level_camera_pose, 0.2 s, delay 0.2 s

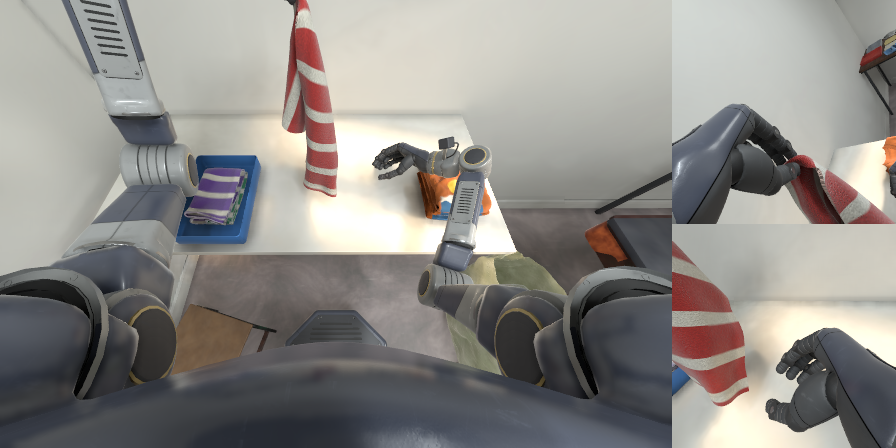R 129 504 446, -80 58 -16, -23 -5 97, 32, tips 15 24 125, 21 70 125, 4 71 125, -13 71 122, -28 73 109. L -65 128 468, 50 82 29, -71 57 -41, 1, tips 18 -37 125, 21 -53 126, 5 -53 126, -13 -47 121, -28 -49 109. Base. Head 0 62. Camera 667, 0 88 47, 100 0 0
R532626362420558484477495597032t500500500i500500500m500500500r500500500l500500500 L484532367550582529429557459001t500500500i500500500m500500500r500500500l500500500 B500500500 E500500

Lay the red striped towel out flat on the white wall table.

R530626363421557478471496595032 L484532365551584520422554469000t499481493i499512495m500506497
